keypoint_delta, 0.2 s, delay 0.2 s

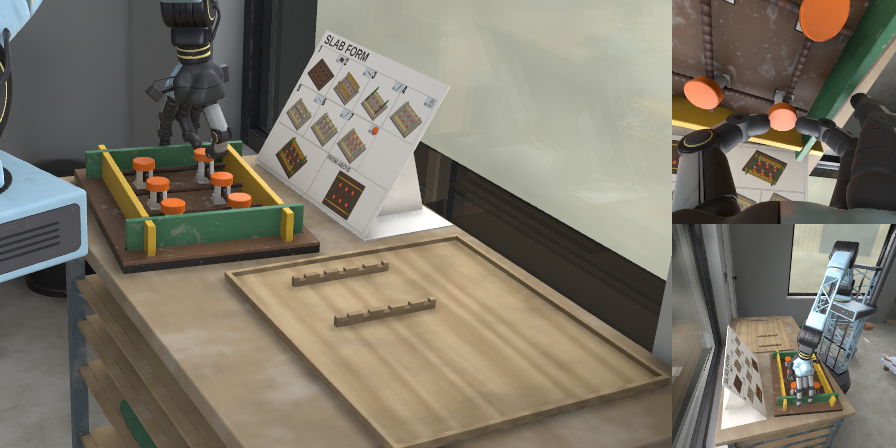R -202 677 1928, 10 99 8, -61 0 79, 31, tips 0 -29 159, 30 95 176, 0 24 160, -30 95 176. Camera 1556, 2 39 92, 100 -6 0

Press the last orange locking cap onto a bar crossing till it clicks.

R501510500491500512509500489t500524486i500500500m500466478r500500499
